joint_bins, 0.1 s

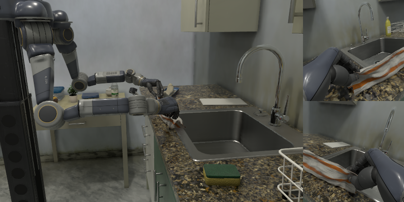R joints 61 31 -66 76 91 -39 -41, 591 -167 981, 30 60 -74, 85 19 50, 0, tips 16 37 123, 21 47 124, 4 44 124, -13 48 122, -28 49 109. L joints 53 26 -57 78 82 -41 -38, 593 137 981, 30 -60 -74, -84 20 -50, 0, tips 14 -37 125, 23 -48 125, 4 -48 126, -13 -47 122, -28 -49 109. Torso joints 699. Base. Camera 381 -1194 1334, 12 95 -27, 99 -13 -1

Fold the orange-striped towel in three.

127 128 128 127 128 128 128 0 128 128 128 128 128 128 128 128 128 128 128 128 128 128 128 127 128 128 127 129 128 128 0 128 130 129 128 127 128 128 128 128 128 128 128 128 128 128 128 128 128 128
